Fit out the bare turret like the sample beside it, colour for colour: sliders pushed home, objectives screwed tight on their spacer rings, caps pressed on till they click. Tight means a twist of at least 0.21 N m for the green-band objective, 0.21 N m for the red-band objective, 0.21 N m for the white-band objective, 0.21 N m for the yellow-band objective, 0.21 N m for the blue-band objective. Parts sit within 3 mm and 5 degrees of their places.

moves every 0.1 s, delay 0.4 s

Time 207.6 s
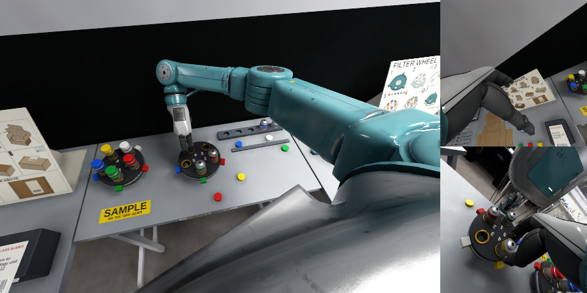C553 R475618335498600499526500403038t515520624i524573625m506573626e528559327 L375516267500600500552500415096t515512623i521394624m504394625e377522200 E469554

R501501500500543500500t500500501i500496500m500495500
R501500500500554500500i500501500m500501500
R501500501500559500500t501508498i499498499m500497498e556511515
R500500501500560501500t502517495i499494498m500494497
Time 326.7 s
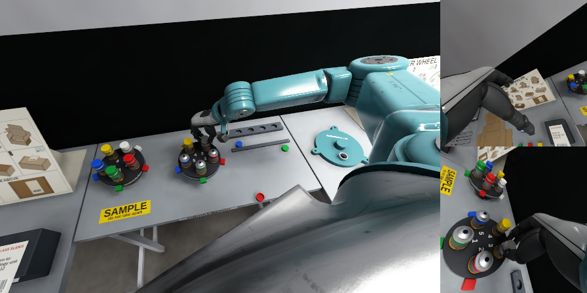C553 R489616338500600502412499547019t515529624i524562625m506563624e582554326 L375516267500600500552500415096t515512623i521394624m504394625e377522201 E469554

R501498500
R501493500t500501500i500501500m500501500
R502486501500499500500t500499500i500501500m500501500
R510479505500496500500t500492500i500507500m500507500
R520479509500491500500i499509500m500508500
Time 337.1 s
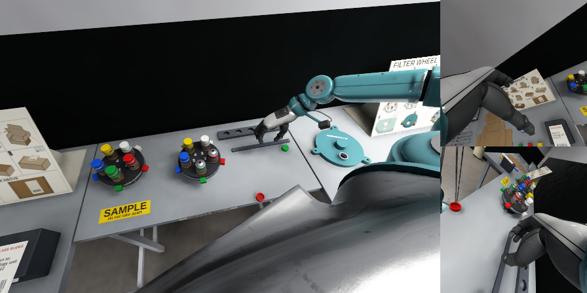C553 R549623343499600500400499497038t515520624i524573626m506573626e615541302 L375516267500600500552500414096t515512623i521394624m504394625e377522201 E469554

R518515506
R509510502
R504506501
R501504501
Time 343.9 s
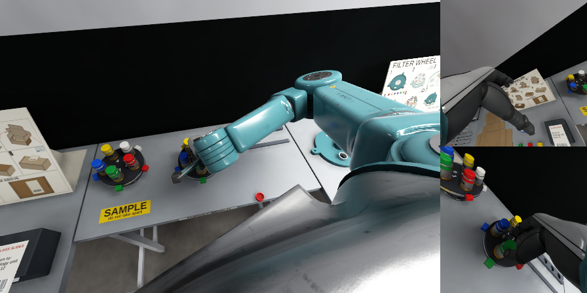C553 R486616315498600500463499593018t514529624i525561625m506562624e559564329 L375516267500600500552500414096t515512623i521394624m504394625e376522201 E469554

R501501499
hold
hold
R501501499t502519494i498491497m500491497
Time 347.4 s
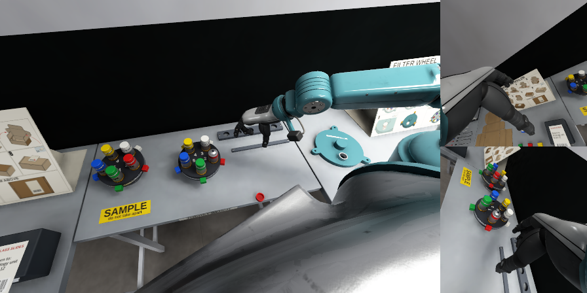C553 R527606330500600500412500547061t515496625i519599626m505547595e616539301 L375516267500600500552500414096t515512623i521394624m504394625e377522201 E469554

R500501501t500508501i499490502
R496504506t500513501i499485501
R491508512501499499500t500514500i500483495
R486518518505497497500t500512494i500487489
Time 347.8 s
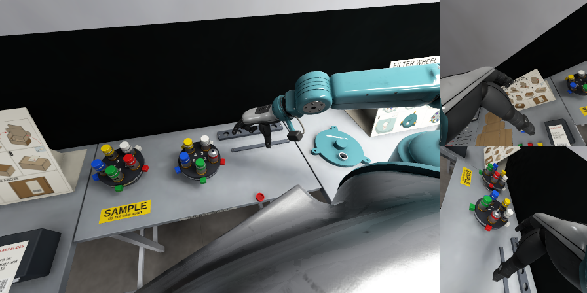C553 R527606330500600500412500547071t515488623i516605624m506544577e616539301 L375516267500600500552500414096t515512623i521394624m504394625e377522201 E469554

R484527517511495494500t500512488i501488484
R489534501518492492500t500512484i501490488
R496536485524488490500t501510487i501497493
R504534471526487491500t500505493i500497498e491518506
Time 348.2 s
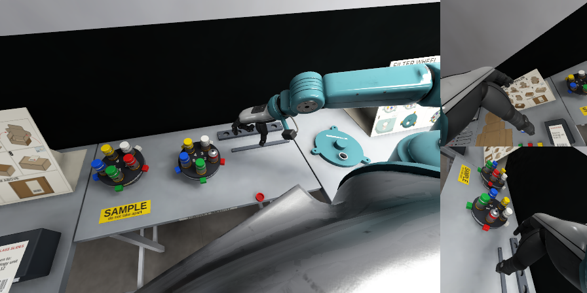C553 R524609334501600502411500546048t515502624i515587622m506544575e614540304 L375516267500600500552500415096t515512623i521394624m504394625e376522201 E469554

R510531462525488492500t500503498e494521502
R515526458523489494500t500502499i500499500
R518522456520490496500t500505499i500497499m500500498
R519519456517492497500t500501500i500499500m500500499
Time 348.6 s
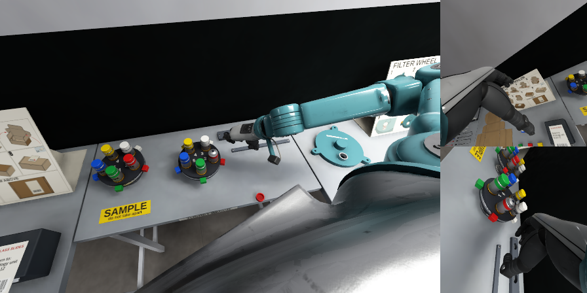C553 R521622335511596525407501536030t516515609i516576608m506544575e606548312 L375516267500600500552500415096t515512623i521394624m504394625e377522200 E469554

R520516457513494498500t500501500i500497500
R519512462509496499500t501499500i500501500m500500501
R516509470506497499500i500501500
R512506479t500499500
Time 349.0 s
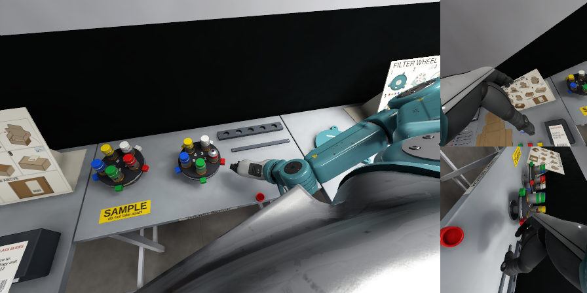C553 R528634316512579560402501519024t516520606i516574607m506544574e605557310 L375516267500600500552500414096t515512623i521394624m504394625e377522201 E469554

R507503488e498505499
R504502494
R502501497
hold
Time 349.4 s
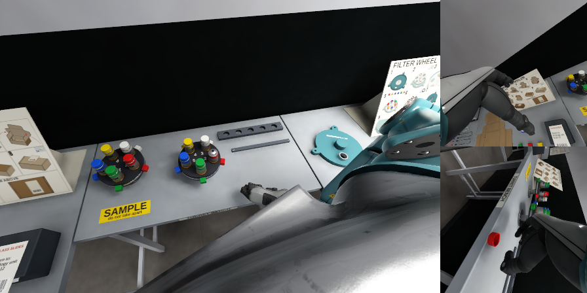C553 R536638302510571570401500513024t517520606i516574607m506544574e605566306 L375516267500600500552500414096t515512623i521394624m504394625e377522201 E469554

hold
hold
hold
hold
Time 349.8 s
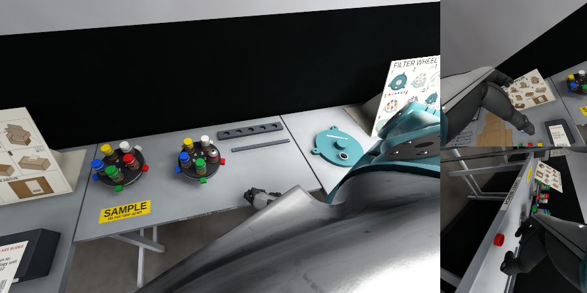C553 R538639299510571570401501513025t516519606i516574607m506544574e605568305 L375516267500600500552500415096t515512623i521394624m504394625e377522201 E469554

R499506500
R499511501501501501500
R499515501
R499515500
R499514499
R500511500
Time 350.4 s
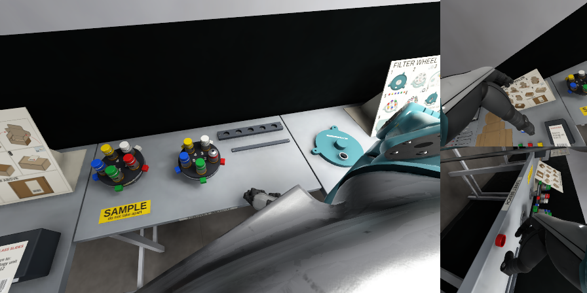C553 R537640299510571570401501513025t516519606i516574607m506544574e604568305 L375516267500600500552500414096t515512623i521394624m504394625e377522201 E469554

R500506500
hold
hold
Rt500502500i500498500
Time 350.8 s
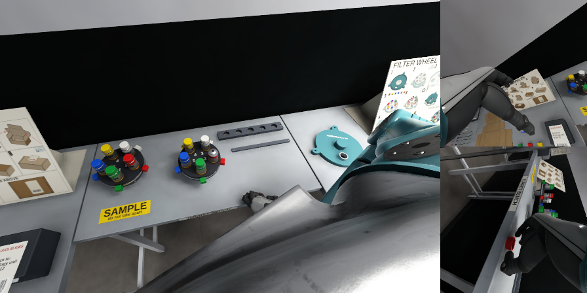C553 R537646299510571570401500514025t516519606i516574607m506544574e602573305 L375516267500600500552500414096t515512623i521394624m504394625e377522201 E469554

Rt501505500i501495500
hold
Ri501495500
Ri500496501
Rt500502500i500496501
Rt500502500i500495500
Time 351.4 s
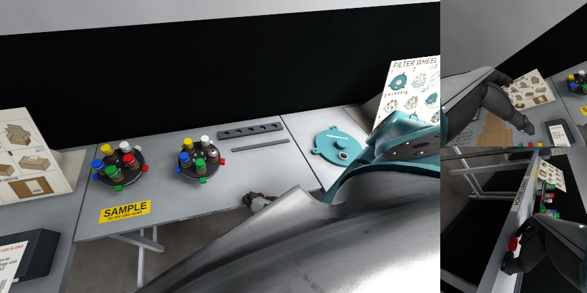C553 R537648299510571570401500514022t516521606i517572607m506544574e601573305 L375516267500600500552500414096t515512623i521394624m504394625e377522201 E469554

Rt501503500i501495500
Rt500499500i500499500
Rt500503499i500497498m500500499
Rt500507497i501493496m500500497
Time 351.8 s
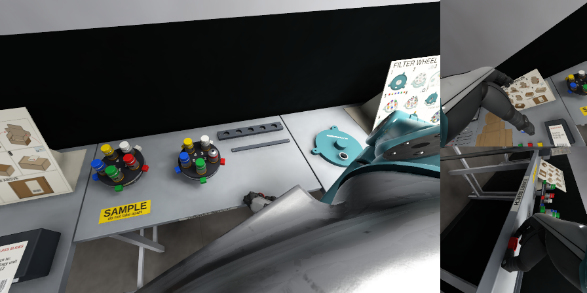C553 R537648299510571570401500514016t517524606i517567608m506544574e601573305 L375516267500600500552500415096t515512623i521394624m504394625e377522201 E469554

Rt501510496i502491495
Rm500500497
Rt501510497i502490496m500500497
Rm500500497
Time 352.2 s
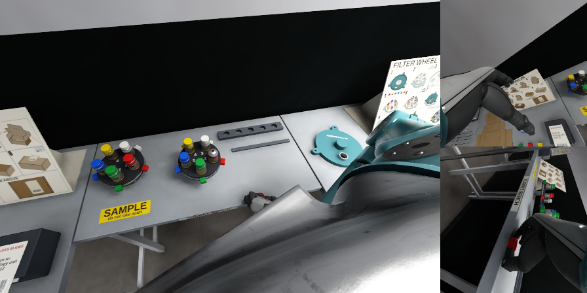C553 R537647299510571570401500514014t517525607i517565608m506544574e601573305 L375516267500600500552500415096t515512623i521394624m504394625e377522201 E469554

Rm500500497
Rt501509496m500500497
hold
Rm500500497
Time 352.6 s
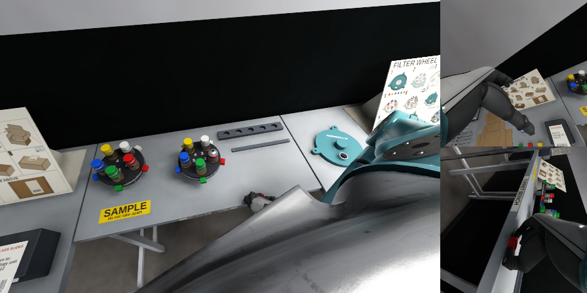C553 R537647299510571570401500514012t517527606i518565607m506544570e601573305 L375516267500600500552500415096t515512623i521394624m504394625e377522201 E469554

hold
Rm500500497
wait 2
R500491501m500501499
R500482502498500500500
R498484507484498502500
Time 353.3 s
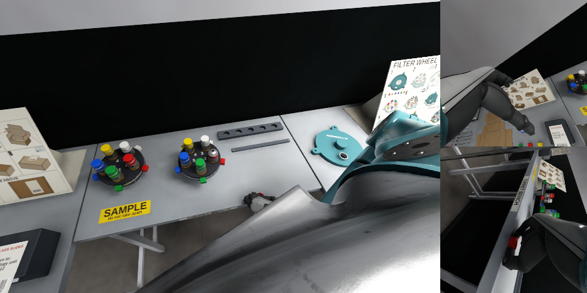C553 R537647299510571570401500514012t517527607i518565608m506544564e601573305 L375516267500600500552500415096t515512623i521394624m504394625e377522201 E469554

R496491512471496503500t501508497i501491497
R496494513466496504500t501506497i501492497
R496496512467497503500t500507497i501491497
R496497511472497503500t501509496i502489496
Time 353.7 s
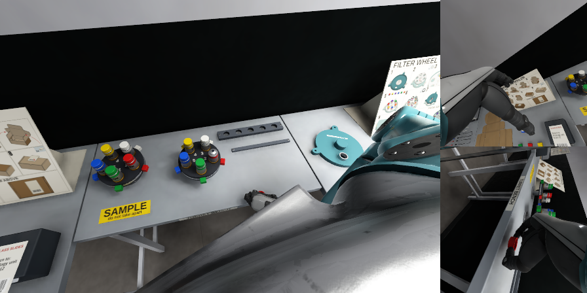C553 R537643299509574567401500513012t517527607i518565608m506545562e603571305 L375516267500600500552500415096t515512623i521394624m504394625e377522201 E469554

R496497508480498503500t500509496
R498499506486499502500t500508496i501490496
R499500505489499501500t500507496i501491496
R499500505489499500500t500504498i501494498
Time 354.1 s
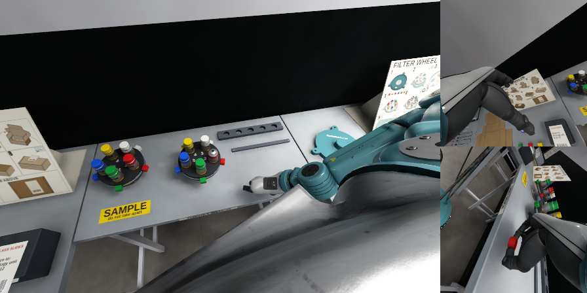C553 R535642303504596527400501508012t518528607i518565608m506545562e612551305 L375516267500600500552500414096t515512623i521394624m504394625e377522201 E469554

R498500504489499500500t500503498i501495498
R498501504489499501500e494496509
R499501504489499501500
R498500506489499500500
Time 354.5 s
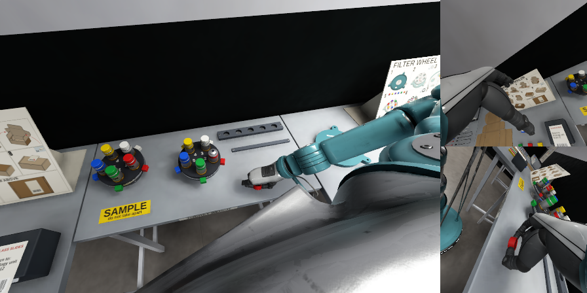C553 R534642305501600506400500505012t518528607i517565608m506545562e613547304 L375516267500600500552500415096t515512623i521394624m504394625e377522201 E469554

R499501505489499500500
R498501504489499500500
R498501504489499500500
R498501504490499500500
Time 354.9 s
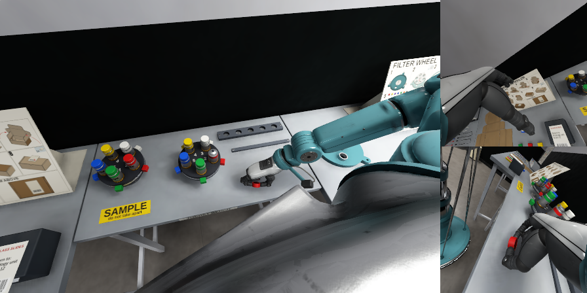C553 R533642306500600490400500504012t518528607i518565608m506545562e610546308 L375516267500600500552500415096t515512623i521394624m504394625e377522201 E469554

R498501503490499501500e496510502
R498501503489499501500
R498503506482498500500
R496505512472497499500
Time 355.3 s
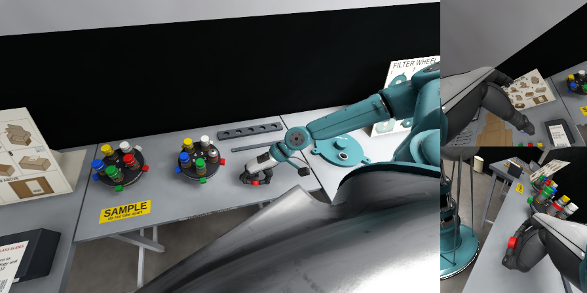C553 R533642308500597475400501502012t518528607i518565608m506545562e606546312 L375516267500600500552500415096t515512623i521394624m504394625e377522201 E469554

R494504512471497500500i501494497
R494503509479498501500t499504498i501493497
R497503504487499500500t499506497i501492496e484518505
R499503501493499499500i502491496e493513500
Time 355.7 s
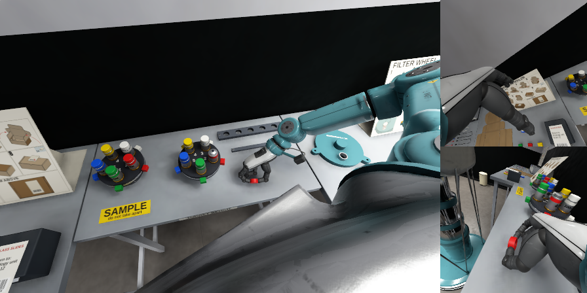C553 R532643310501588453400501499012t518528607i518565608m506545562e603550315 L375516267500600500552500414096t515512623i521394624m504394625e376522201 E469554

R500504501i501492497
R500505501t500503498i501494498
R500504500
hold
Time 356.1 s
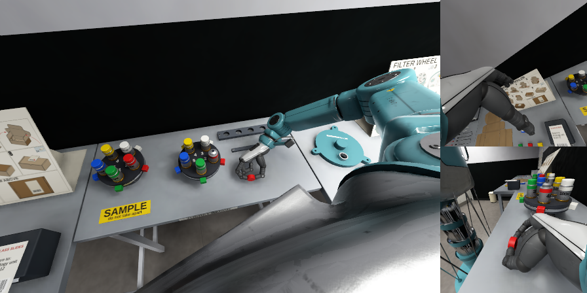C553 R530644312502572431400500497012t517528606i517565608m506545562e592559320 L375516267500600500552500415096t515512623i521394624m504394625e377522201 E469554

hold
hold
R500501500
R500504500502500501500e503504496
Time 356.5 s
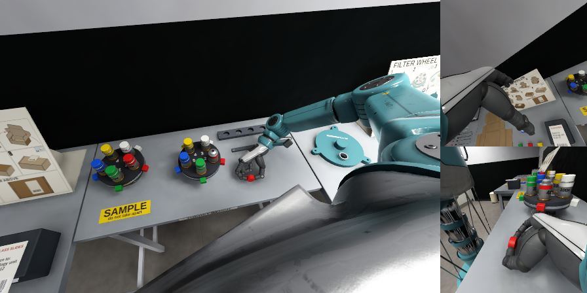C553 R530645312503571429400500496012t517528606i517565608m506545562e590561320 L375516267500600500552500414096t515512623i521394624m504394625e377522201 E469554

R500505500e503505496
R501503500502500500500e502502498
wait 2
R500501500
Rt500502498i501495498
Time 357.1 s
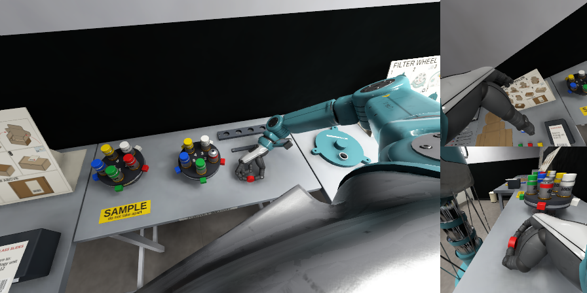C553 R530647312502572431400500496012t517528607i517565608m506545562e591563319 L375516267500600500552500414096t515512623i521394624m504394625e377522201 E469554

Rt500501499i500498499
Rt500499500i500501500
hold
Rt499498500i500501500
Rt499497500i500502500
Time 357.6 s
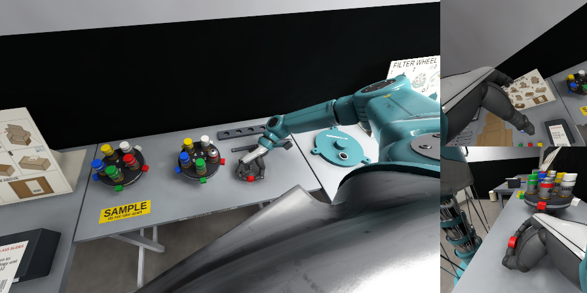C553 R530647312503573432400500496012t518528606i518565608m506545562e591563319 L375516267500600500552500414096t515512623i521394624m504394625e377522201 E469554

Rt499494500i499506500m500500501
Rt498491500i499509499m500499506
Rt499494500
Rm500500506
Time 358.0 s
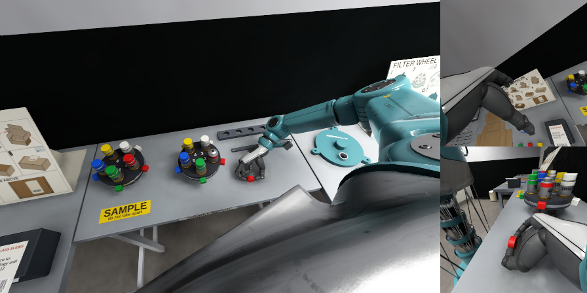C553 R530647312503573432400500496014t518527606i517567608m506545562e591563319 L375516267500600500552500415096t515512623i521394624m504394625e377522201 E469554

Ri500501500m500500506
Rm500500505
Rm500500504
Rm500500502
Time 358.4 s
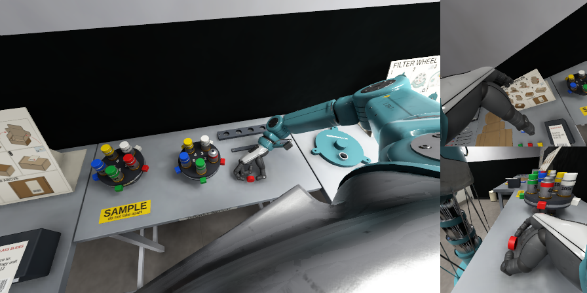C553 R530647312503573432400500496026t516518606i516575608m506544567e591563319 L375516267500600500552500415096t515512623i521394624m504394625e377522201 E469554

hold
hold
R500499500503501500500
R500497501507501500500
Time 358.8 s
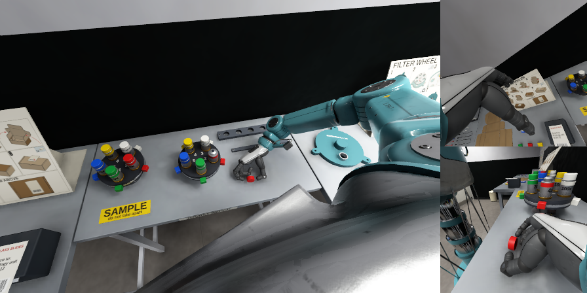C553 R530647312503573432400500496027t516518606i516576607m506544573e591563319 L375516267500600500552500414096t515512623i521394624m504394625e377522201 E469554

R500496500512500500500
R500496500517500501500
R501497500519500501500
R501497499519500501500
R500497499519500500500
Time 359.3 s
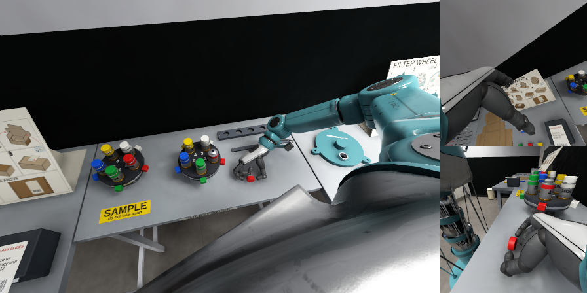C553 R530647312502576435400500497027t516518606i516576607m506544574e593561318 L375516267500600500552500414096t515512623i521394624m504394625e377522201 E469554

R500498499519500500500
R500499498519500501500
R500499498518500501500
R500498498517500501500
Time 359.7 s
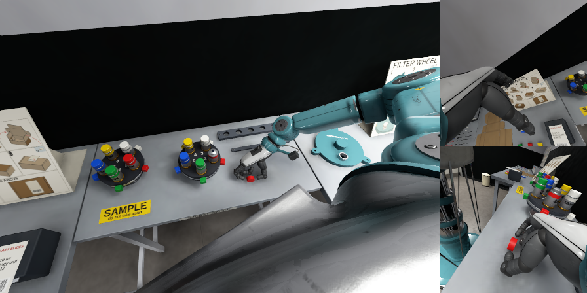C553 R530646313501590457400500497027t516518606i516576607m506544574e600555315 L375516267500600500552500414096t515512623i521394624m504394625e377522201 E469554

R500499498515500501500
R500499498513500500500
R500500497513499500500
R500500498514500500500
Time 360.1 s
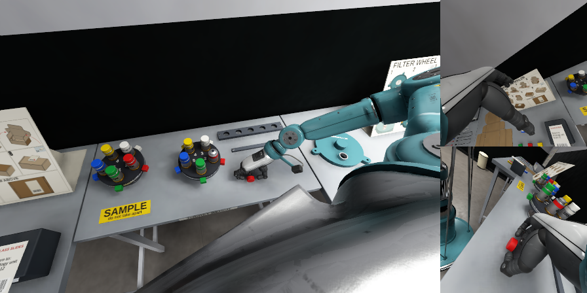C553 R530646314501599487400500497027t516518606i516576607m506544574e605551312 L375516267500600500552500415096t515512623i521394624m504394625e377522201 E469554

R501501499515500501500e509509487
R500501499517500501500
R501501499519500500500
R500501500520500501500
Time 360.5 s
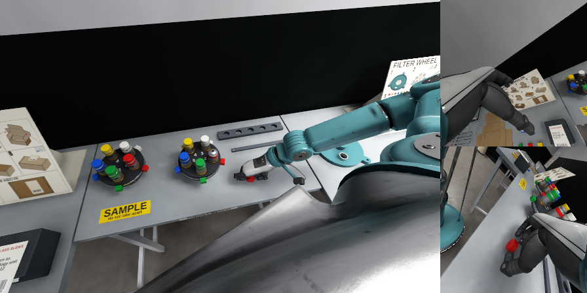C553 R530645313500600507400500496027t516518606i516576607m506544574e608550309 L375516267500600500552500415096t515512623i521394624m504394625e377522201 E469554

R499501499520500501500
R499501499520500501500
R500502499520500501500
R500503499519500501500
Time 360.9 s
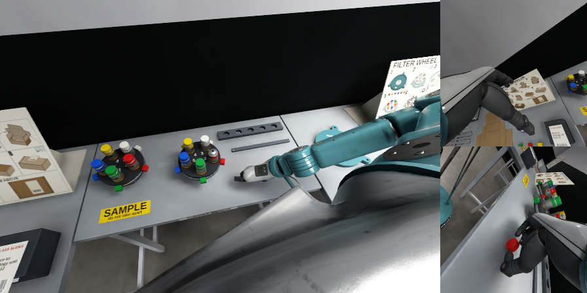C553 R530645314500595532400501497027t516518606i516576607m506544574e611554305 L375516267500600500552500414096t515512623i521394624m504394625e377522201 E469554

R500503500517500500500
R500502501513500500500
R500502501508499500500
hold
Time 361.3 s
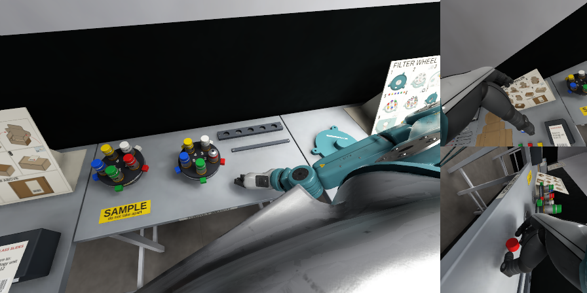C553 R530646314498581558400500497027t516518606i516576607m506544574e611560302 L375516267500600500552500414096t515512623i521394624m504394625e377522201 E469554

hold
Rt500501500i500498500
Rt500505500i500495500
Rt501505500
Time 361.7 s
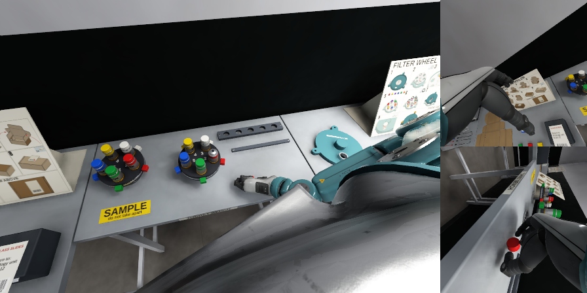C553 R530646315497571570400500496027t516518606i516576607m506544574e610566300 L375516267500600500552500415096t515512623i521394624m504394625e377522201 E469554

Ri501495500
Ri501495500
Rt500501500i500495500
Rt499496500i500495500
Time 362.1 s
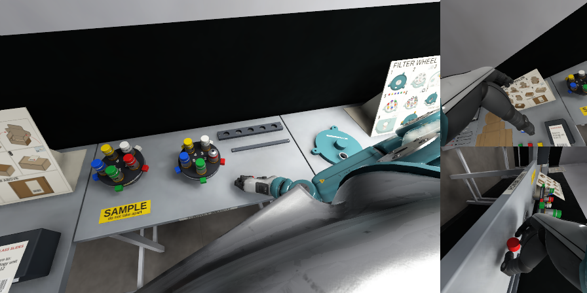C553 R530646315497571570400500496025t516519606i516574607m506544574e610566300 L375516267500600500552500415096t515512623i521394624m504394625e377522201 E469554

Ri500495500
Rt500498500i500499500
Rt500504499i500498499
Rt501508499i501496498m500500497
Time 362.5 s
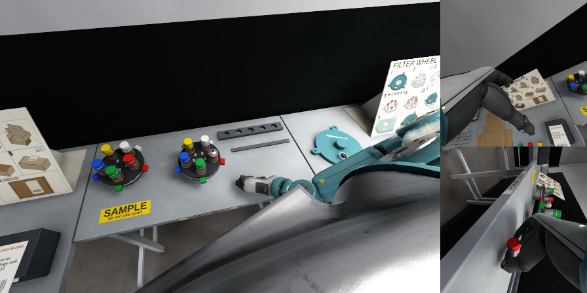C553 R530646315497571570400500496018t517523606i517568608m506544574e610566300 L375516267500600500552500414096t515512623i521394624m504394625e377522201 E469554

Rt501511497i501492496
Rt501509498m500500497
Rt501508498i501492497m500500497
Rm500500497
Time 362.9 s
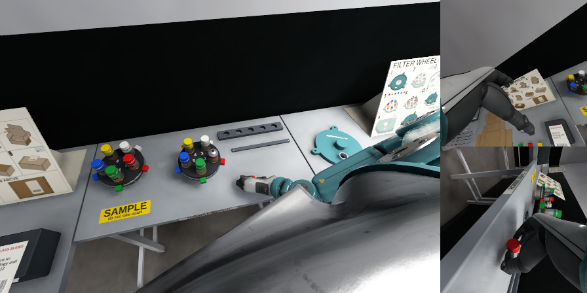C553 R530646315498571570400500496017t516522606i518565607m506544574e610566300 L375516267500600500552500415096t515512623i521394624m504394625e377522201 E469554

Rt500508497m500500497
Ri502490496m500500497
hold
Rt500508497i502489495m500500497
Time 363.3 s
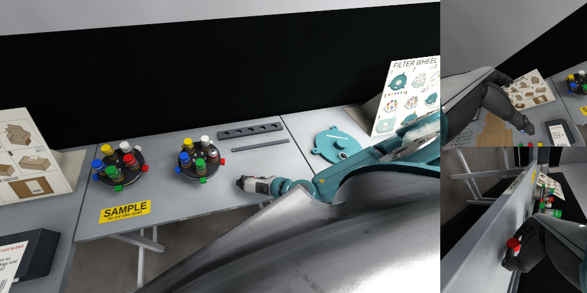C553 R530646315497571570400500496013t517526606i518564608m506544570e610566300 L375516267500600500552500414096t515512623i521394624m504394625e377522201 E469554

Rm500500497
R499497501497500500500
R499494501492500500500m500501498
R500492501485500500500
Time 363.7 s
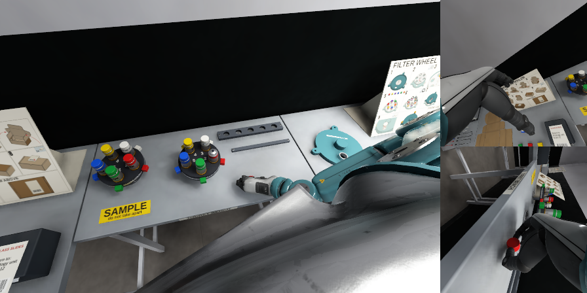C553 R530646315497571570400500496012t517527607i518565608m506544566e610566300 L375516267500600500552500414096t515512623i521394624m504394625e377522201 E469554

R501493501479500499500
R500494502477500499500
R500496502476500499500
R500498501477500499500
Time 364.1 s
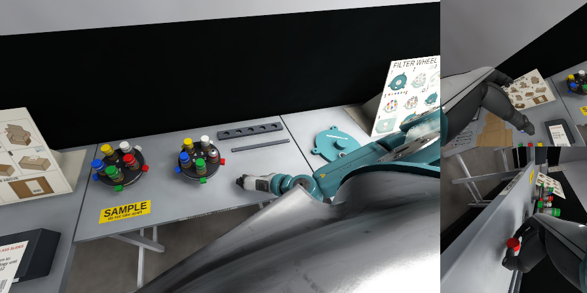C553 R530645315498577564400500496013t517527607i517565608m506544563e611564301 L375516267500600500552500415096t515512623i521394624m504394625e377522201 E469554

R500499500480500500500
R500499501483500500500
R500500501484501499500
R500500500484501499500
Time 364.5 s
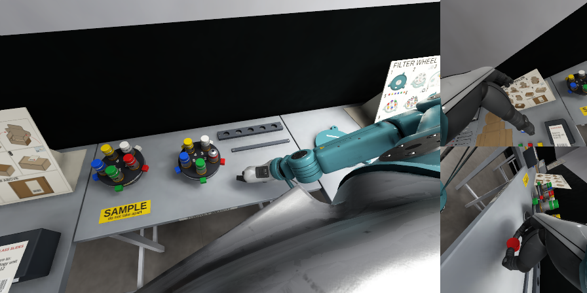C553 R530643314499594535400501496013t517527607i517565608m506545563e612554303 L375516267500600500552500415096t515512623i521394624m504394625e377522201 E469554

R500501500484500500500
R500501501485500500500e492497510
R500501501484500499500
R500501501484500499500
